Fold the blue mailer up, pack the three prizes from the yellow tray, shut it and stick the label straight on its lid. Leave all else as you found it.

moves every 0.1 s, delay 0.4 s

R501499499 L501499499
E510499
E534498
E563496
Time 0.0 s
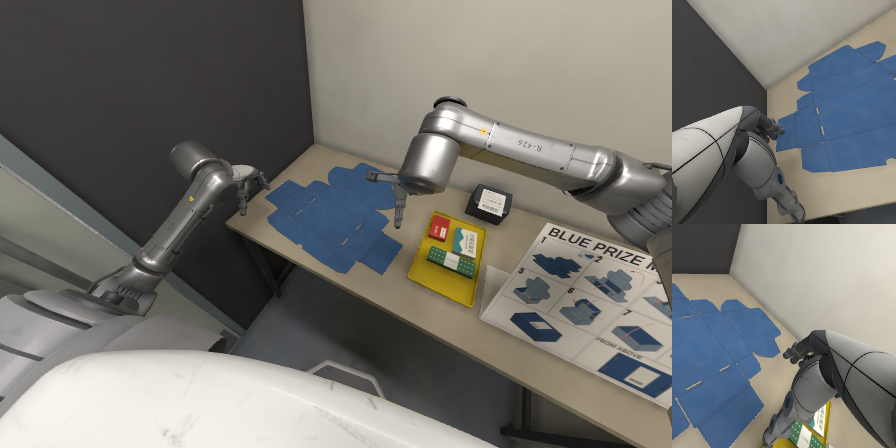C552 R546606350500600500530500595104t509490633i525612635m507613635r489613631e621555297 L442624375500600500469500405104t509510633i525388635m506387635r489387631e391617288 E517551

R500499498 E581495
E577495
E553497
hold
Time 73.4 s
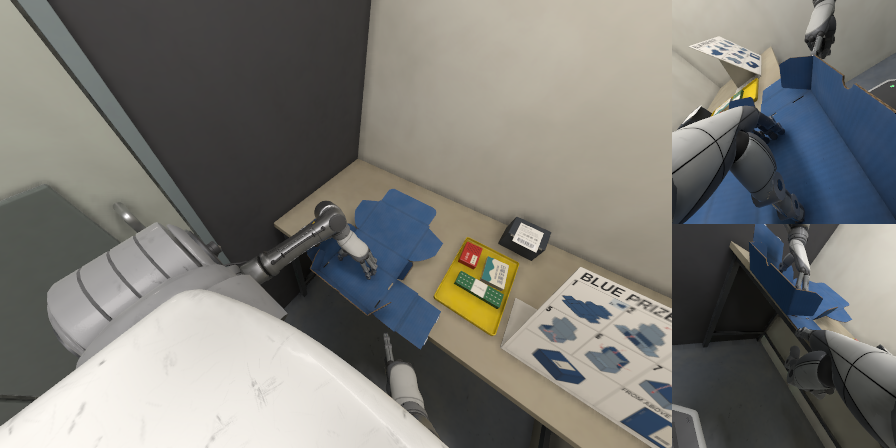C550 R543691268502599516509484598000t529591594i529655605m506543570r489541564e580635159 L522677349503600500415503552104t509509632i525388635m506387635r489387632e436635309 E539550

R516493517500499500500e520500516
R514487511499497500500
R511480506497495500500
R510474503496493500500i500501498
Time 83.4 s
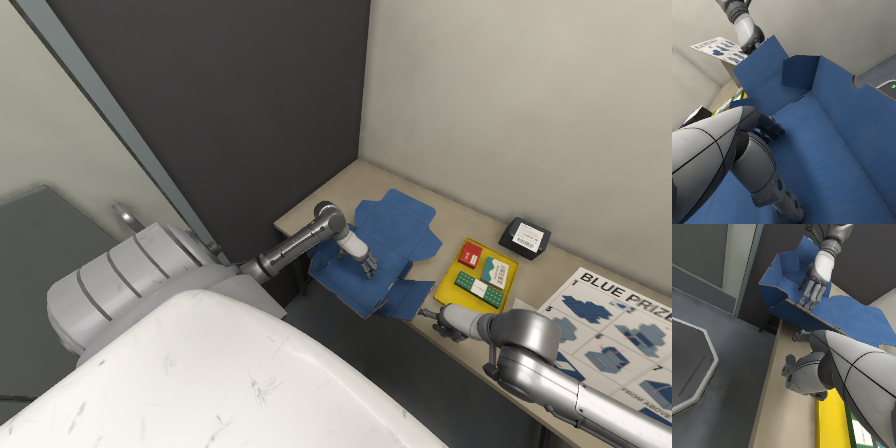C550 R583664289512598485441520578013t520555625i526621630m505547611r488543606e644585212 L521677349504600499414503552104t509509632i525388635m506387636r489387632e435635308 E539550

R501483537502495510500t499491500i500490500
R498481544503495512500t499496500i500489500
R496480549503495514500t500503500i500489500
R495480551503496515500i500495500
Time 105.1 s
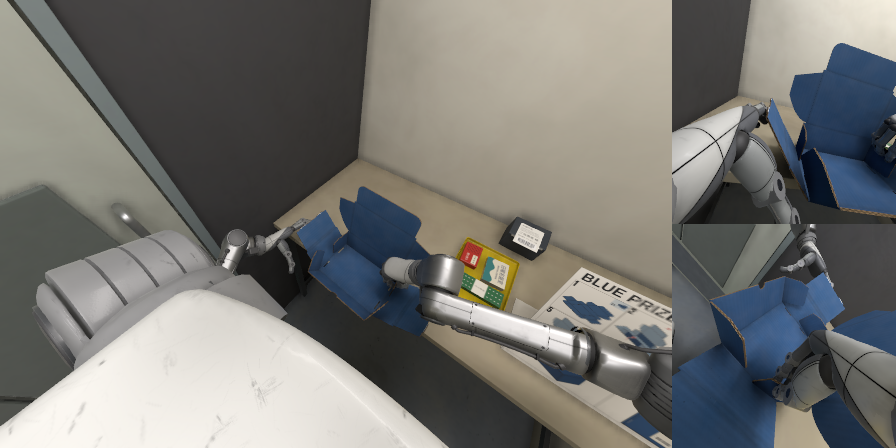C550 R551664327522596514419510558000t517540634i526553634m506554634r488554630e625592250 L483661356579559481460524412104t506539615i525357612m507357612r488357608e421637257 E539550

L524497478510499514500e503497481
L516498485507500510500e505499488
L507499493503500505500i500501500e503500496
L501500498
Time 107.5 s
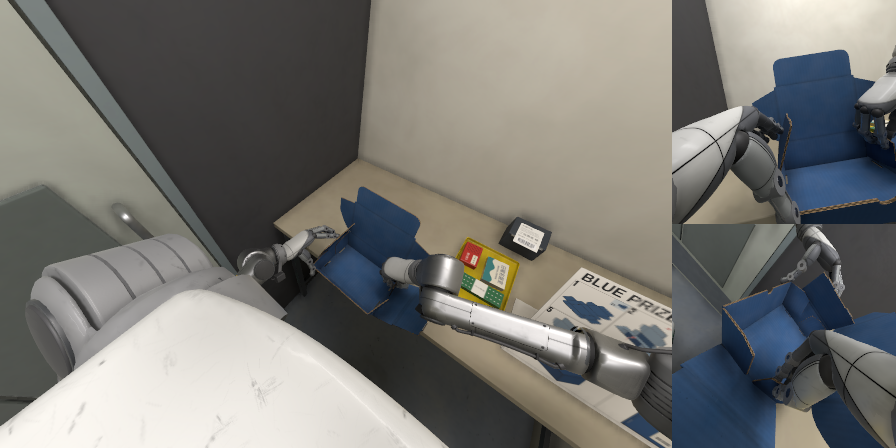C550 R551664327522596514419510558000t517540634i526553635m506554634r488553629e625592250 L498655351569571511456553428104t507528623i524387634m506387634r489388631e408629253 E539550

L501499499t499497501i501504501m500501500r500497500
Lt499495502i501505502m500503501
Lt499492503i501507503m500505501
Lt499492503i501507503r500506500
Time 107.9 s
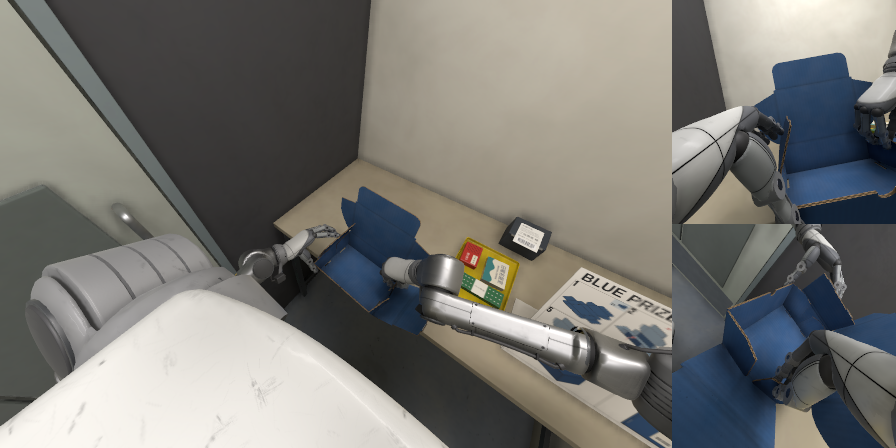C550 R551664327522596514420510559000t517540634i526553635m506554634r488553629e625592250 L498655351570570512456556430104t507524627i524388635m506388635r489389631e406628254 E539550

Lt500486503i500513501m500509500r500508500
Lt500486502i500513501r500511500
R500499499 L500499499500500500500t500488501i500512500m500507499r500508500
Lt499495501i501507500r500506500
Rt506527488i494483491m500495497 Lt499501500i501503500m500501500r500504500
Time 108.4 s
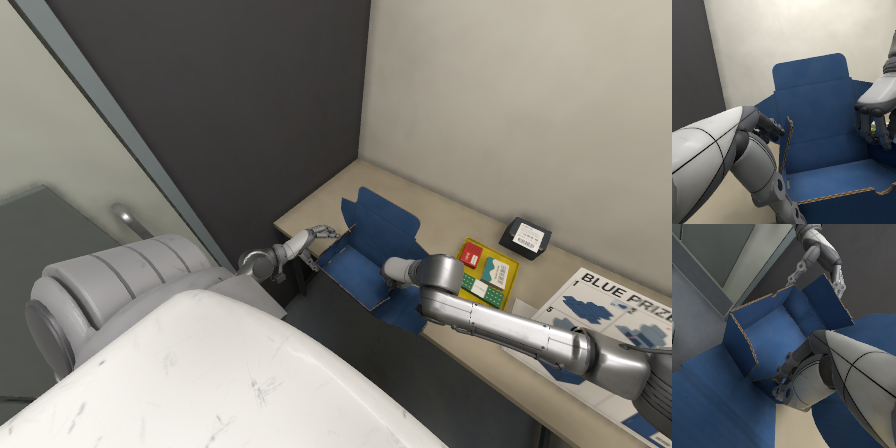C550 R551664327522596514420510559000t517540634i526553635m506554634r488553629e625592250 L498655351570570512456556430104t508517630i524391636m506392636r489392631e406628254 E539550

Lt499501500m500501500r500503500
Lt499500500i501503499r500503500
Rt506528488m500496498 L501498498501502501500t499499501i501503500
R500500499 L502496498504505504500t499498501m500501500
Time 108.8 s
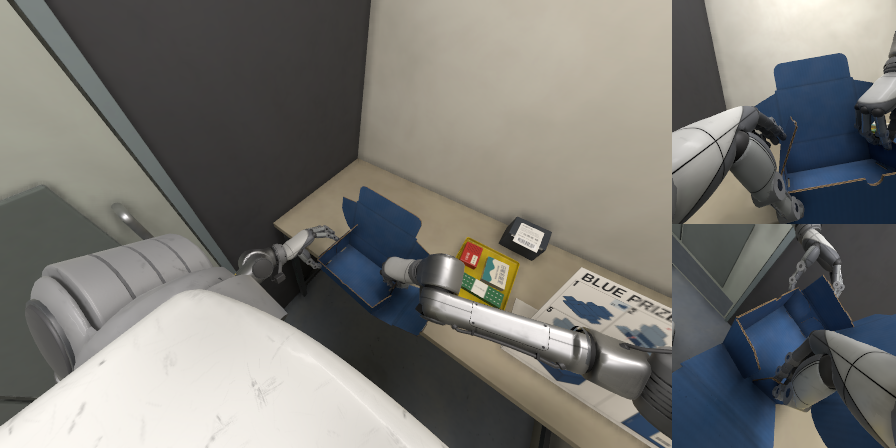C550 R551664327522597514420510559000t517540634i526553635m506554634r488552629e625592250 L498655351571570512456556430090t509507632i524401636m506400635r489402631e406628254 E539550

R500501499 L503495497507508507500t499497501i501504500m500502500r500502500
L506499496509510511500t500492503i501508500m500507500r500503500
L508504494511509513500t500494502m500506500r500506500
R500502499 L508507493512506514500t500496502i501505500
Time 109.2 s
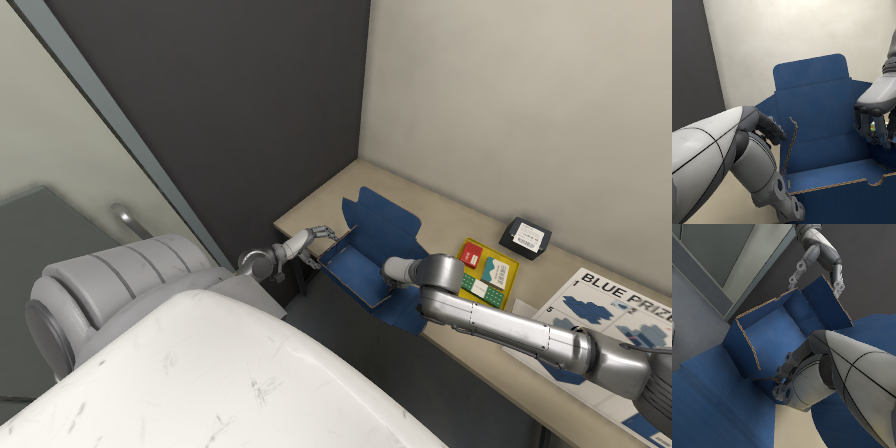C550 R551664327522597514420510559000t517540634i526553635m506554634r488552629e625592250 L498655351569571511453556432091t509509632i524402636m506401635r489405631e404627255 E539550

L507509492513502514500t500498501r500504500
L507511492514500514500t500499500i501502500
R500503499 L506514493515499514500m500499500
R500503499 L505516494515497513500t500501500
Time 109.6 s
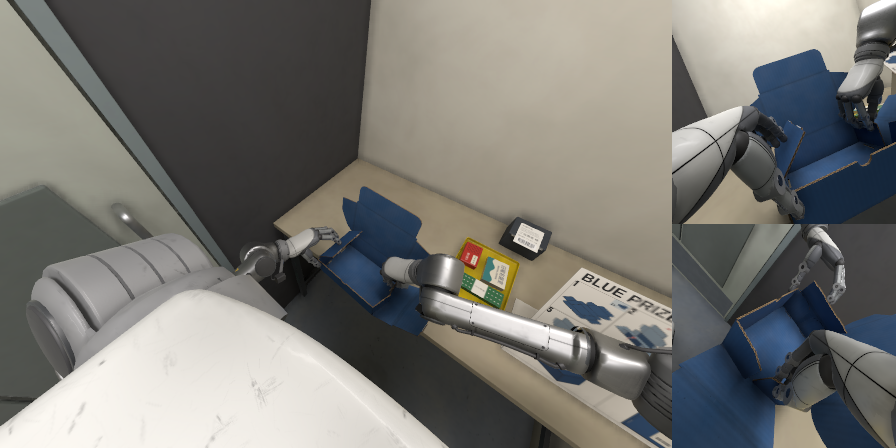C550 R551664327522596514420510559000t517540634i526553635m506553634r488552629e625592250 L500656350558580515437556446084t509506634i524406636m506407635r489410631e404627259 E539550

L504516494513497510500
L503510496508498506500t500500499i500497500m500495500r500495500
Lt501496500i500486500m501486500r500482500
Lt500501500i500481499m501482500r500481500
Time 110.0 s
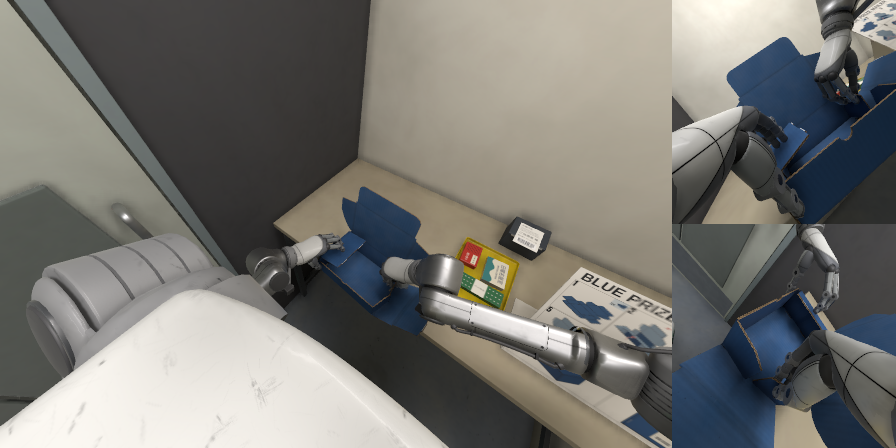C550 R551664327522596514420510559000t517540634i526553635m506553634r488552629e624593250 L502661348542585533428553456083t509506634i525406635m506407635r489412631e414632250 E539550

Lt499504499i500484498m500483499r500483500
Li500491498m500494500
Rt507528488i494482491m500497499r501499499 Li501495498m499500500
Rt507528488 Lt500501500i501499499
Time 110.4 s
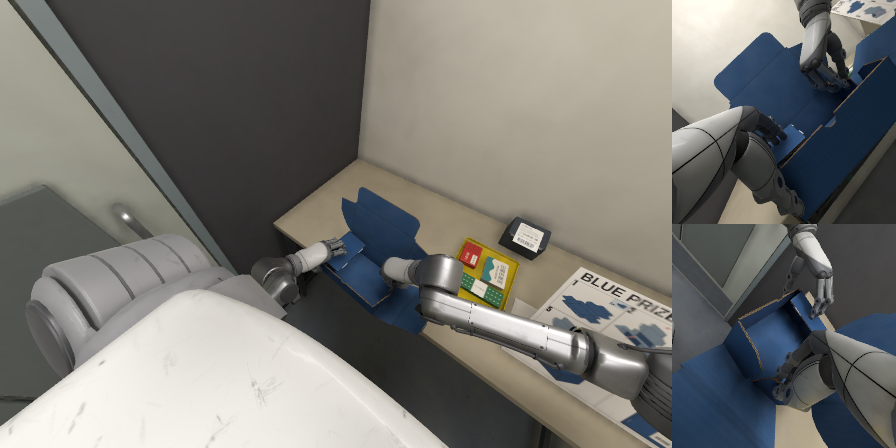C550 R551664327522596514420510559000t517540634i526553635m506553634r488552629e624593250 L502664348537584540426553458096t510505634i524392635m507394635r489397632e418633246 E539550

Rt507528488 Li501502500m500502500
Rt507528488i495482491r500499500 Li501502500
Rt507528488 Li500502500
Rt507528488
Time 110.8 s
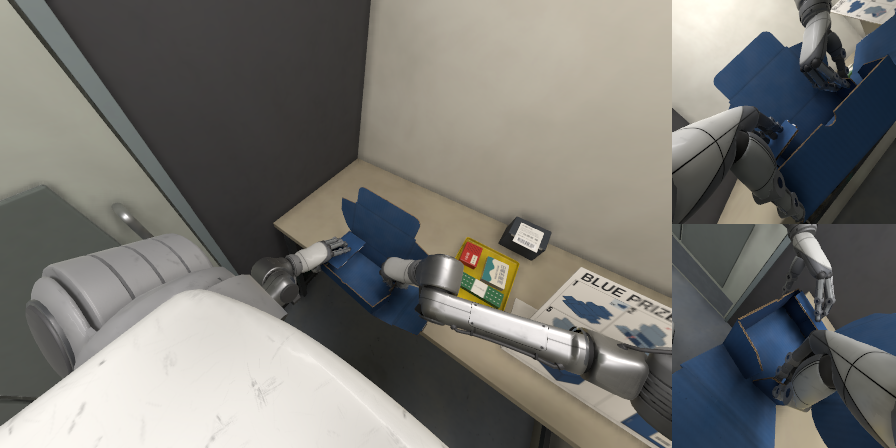C550 R551664327522596514420510559000t517540634i525553635m506554634r489552629e624593250 L502664348537584539426553458104t509509633i525384633m506387635r489389632e418633246 E539550

Rt507527488i496483491 Li500501500
Rt507527488m500496498
Rt507527488 L499499499499501503500t500502499i501498499m500498500r500497499
Rt507527488 L499495500496502509500t500504498i501491496m500496499r500495498e510507507
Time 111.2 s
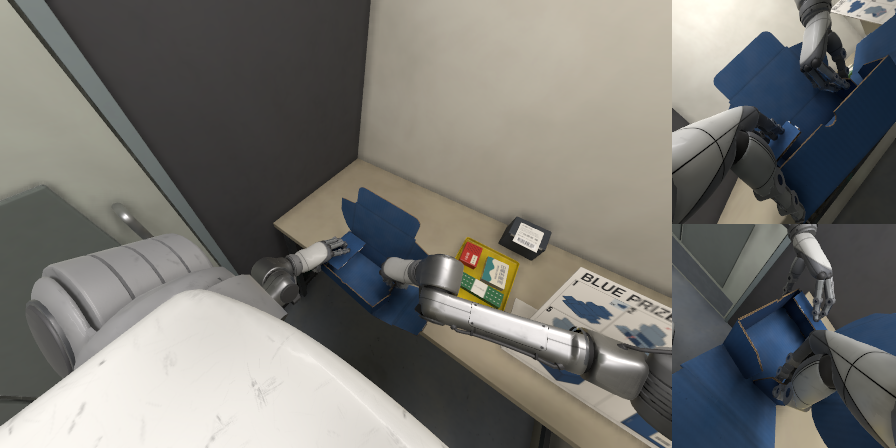C550 R551664327522597514420510559000t517540634i524554635m507554634r489553629e624593250 L502664348537584539426553458104t509509633i525388635m506388635r489389632e418633246 E539550

Rt507527488i496482491m499497498 L499492500493503515500i501490496
Rt507527488 L500490501491504518500i501490496
Rt507527488 L499489501491504518500
Rt507527489i497483492m500495498 L499489501491504518500i501495497
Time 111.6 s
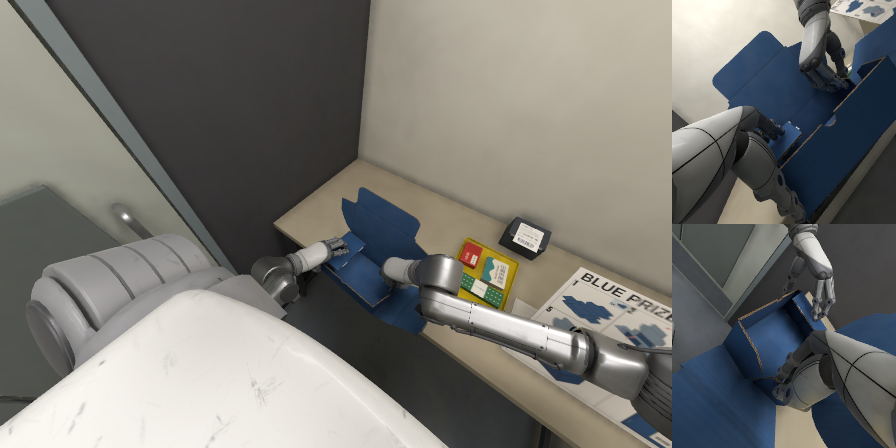C550 R551664327522596514420510559000t517540634i525554635m507554634r489552629e624593250 L502663348533587537423548458104t509510633i525388635m506387635r489386631e419634247 E539550

Rt507527489 L499490500492504518500i501498498
Rt507527489 L500490500492505518500i501499498
Rt507526488i497482491m500496498 L500491500491505518500i500499498
Rt507526488 L499491500491504518500i500497497m500502500e511502550
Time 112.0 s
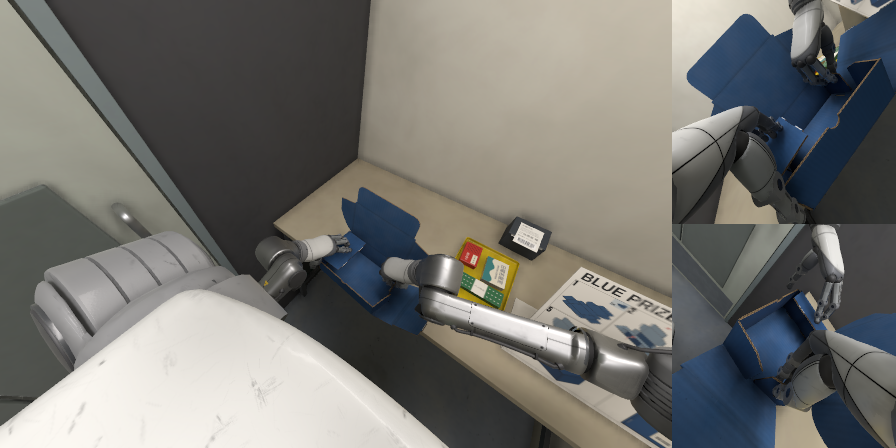C550 R551664327522597514420510559000t517541634i524554635m506554634r489552629e624593250 L501660348513596525412522459104t508513631i525380632m506384634r489384630e422637259 E539550

Rt507526488 L499492500492503515500i500495496
Rt507526488 L499495499495502509500i500500498
Rt507526488m499497498 Li500504502m501503501
Rt507526488
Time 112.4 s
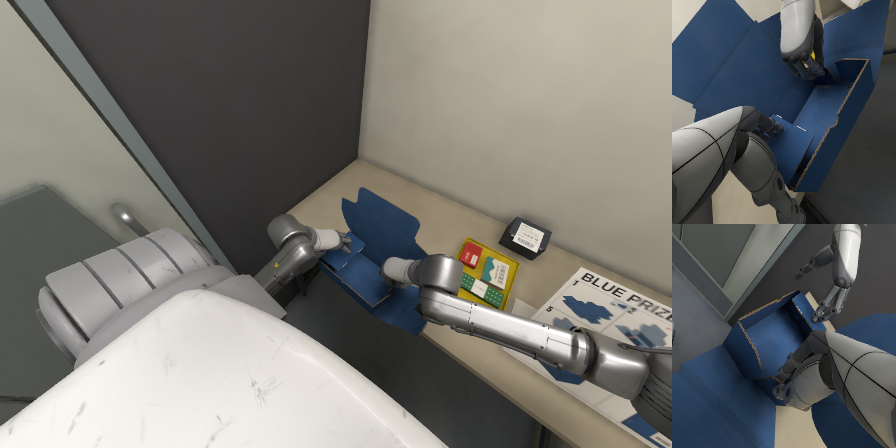C550 R551664327522597514420510559000t517541634i524554635m507554634r489553629e624592250 L499656347489598514407495463104t508513631i525381632m506383633r489384630e424639278 E539550

Rt507526488 Li500504503m501504501
Rt507526489m500496498 L501501501500503501500t500498501i500501500m500504501r500502501
Rt507526489m500495498 L502501505499510501500t501495503i500503502m500506502r500506502
Rt507526489 L502501509499515500500t501492502i500506502m500509501r500509502
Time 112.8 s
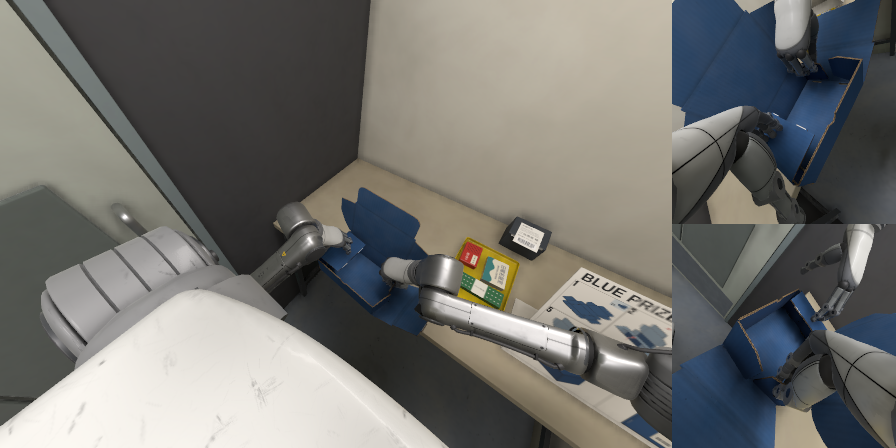C550 R551664327522596514420510559000t517541633i524554635m507554634r489553629e624593250 L499655347482598510407487465104t508513631i525382632m506383633r489384630e425639284 E539550

Rt507526488m499496498 L503501510499518500500t502490501i500510502m501510501r500511501
Rt507527488 L503501510499518501500t501492501i500512502m500511501r500511500
Rt507527488 L505500510499518501500t501495501i500510500m500511501r500510500
Rt507526489m500496498 L505500509499518501500t501494500i500510500m500511500r500510500e499491527
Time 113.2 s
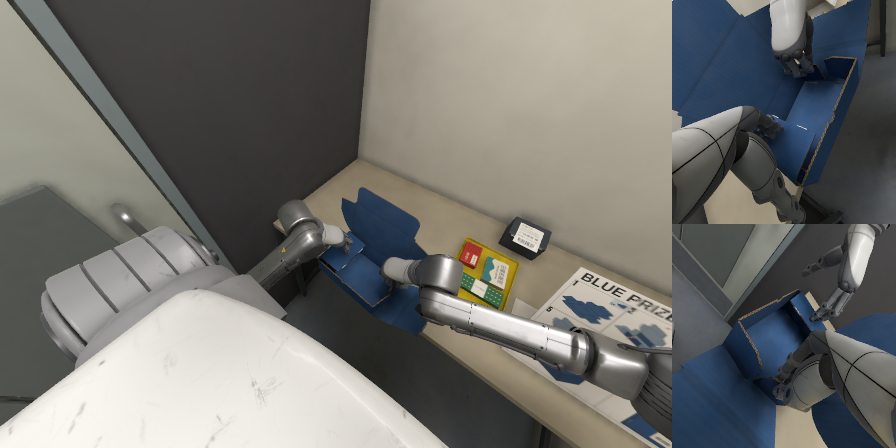C550 R551664327522597514420510559000t517540633i524554635m507554634r489553629e624593250 L499655349483598512404486476104t509509633i525385634m506389635r489389631e423637289 E539550

Rt507526489m500495498 L506500508499518501500t501492500i500511500m500511500r500511500e501491526
Rt507526489 L506501507499518501500t502490500i500512500m500511500r500511500e501490525
Rt507526489m500496498 L507501507500518500500t502490500i500512500m500505500r500504500e501490524
Rt507526489 L508502506500518500500t501495500i500505500m500501500r500502500e502491522
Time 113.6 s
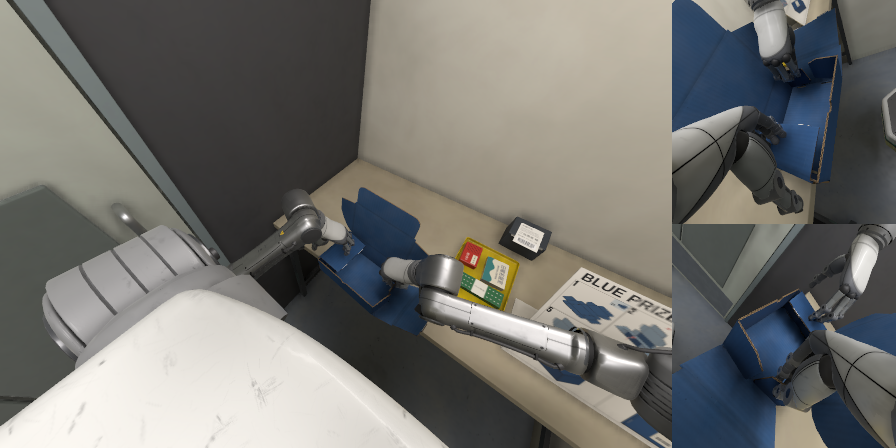C550 R551664327522597514420510559000t517540633i524554635m506554634r489552629e624593250 L501655354485598514401485502083t510500634i525398636m507403635r489403632e421632300 E539550

Rt507527489 L508502505500518500500t500494500i499503500m500503500r500502500e503491521
Rt507527488m499497498 L508501505501518500500t501483499i499509500m500508499r500502500e505491521
Rt507527488 L509501504501518500500t502471495i499515498m500511498
Rt507526488 L509501503501518500500t502473494i499517498
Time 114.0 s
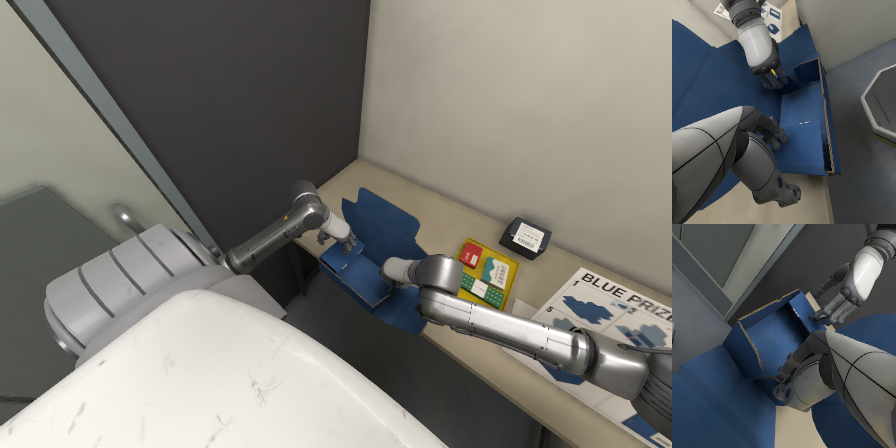C550 R551664327522597514420510559000t517540634i524554635m507554634r489552629e624593250 L504656357489598517405485527061t512488634i525410635m507412635r489411631e421628309 E539550

Rt507526489m500495498 L509502502501518500500t498511501i500497500m500495501
Rt507526489 L507503502500517500500i501489501
Rt507526489 L505508502497513500500i501485501
Rt507526489m499496498 L501512502495508499500i501490501
